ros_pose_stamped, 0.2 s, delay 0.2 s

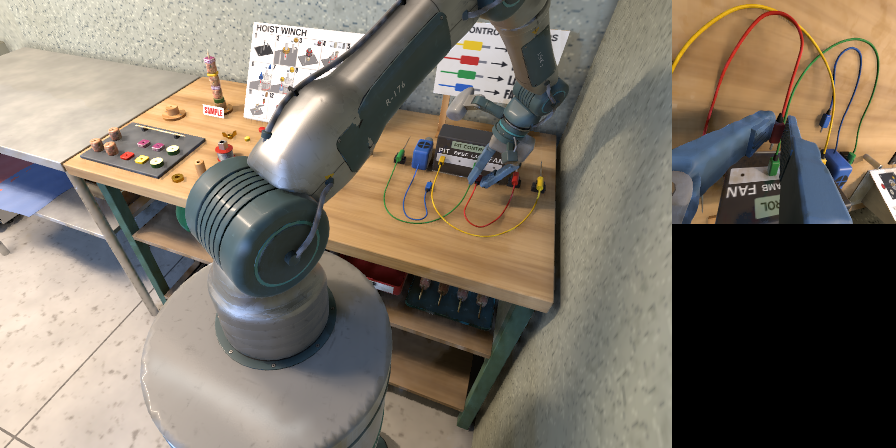R 566 -312 67, 7 28 -96, 21 93 29, 13. Base. Camera -261 -170 643, 71 18 -68, 23 -97 -2
pose: {position: {x: 0.5656, y: -0.3121, z: 0.0668}, orientation: {x: 0.110, y: 0.983, z: 0.147, w: 0.019}}
gripper: {position: 0.0130}
base: {forward: 0.0000, left: 0.0000, turn_left: 0.000}

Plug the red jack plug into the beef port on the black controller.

pose: {position: {x: 0.6131, y: -0.2652, z: 0.0665}, orientation: {x: 0.085, y: 0.985, z: 0.147, w: 0.015}}
gripper: {position: 0.0000}
base: {forward: -0.0001, left: 0.0000, turn_left: 0.000}
